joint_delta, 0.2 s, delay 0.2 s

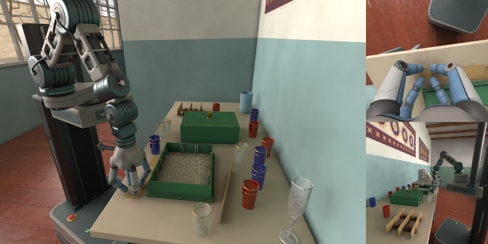R joints 66 -66 45 114 0 21 -62, 475 -152 23, 0 0 -100, 48 88 0, 28, tips 0 -24 157, 23 0 157, 0 24 158, -23 0 157. Torso joints 564. Base. Camera 933 -508 481, -52 76 -39, 83 56 -2

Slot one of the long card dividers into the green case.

R499503511496500492498501t500500500i501500500m500500500r499500500 B500500500
